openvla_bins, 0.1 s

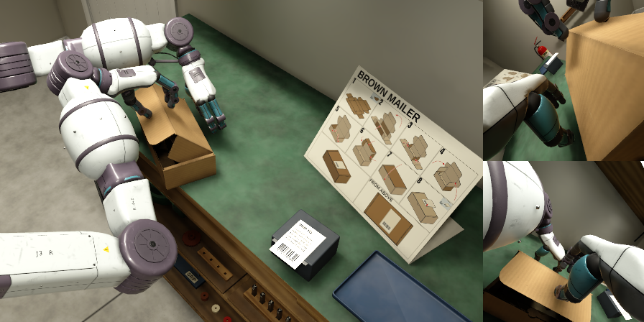R -219 -145 1266, 32 54 78, 86 -52 1, 43, tips 21 26 154, 30 89 155, 6 90 155. L -95 -122 1417, 21 69 69, -47 -55 69, 68, tips 21 -14 153, 30 -103 155, 6 -102 155. Base. Camera 1866, -1 -68 -73

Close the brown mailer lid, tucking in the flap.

128 128 128 128 128 128 92 128 128 128 128 128 128 128 128 128 128 128 129 128 128 128 146 128 128 128 128 128 128 128 128 128 128 128 128
